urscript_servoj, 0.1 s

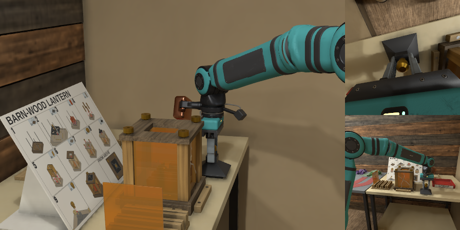R joints 38 12 96 0 71 -47, 621 -433 53, 0 0 -100, -16 99 0, 31. Camera 160 847 518, 40 -88 -24, -91 -41 -2
servoj([0.6589, 0.2149, 1.6798, 0.0025, 1.2425, -0.8254])
rq_move(183)

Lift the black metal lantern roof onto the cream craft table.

servoj([0.6597, 0.2146, 1.6813, 0.0072, 1.2387, -0.8285])
rq_move(115)
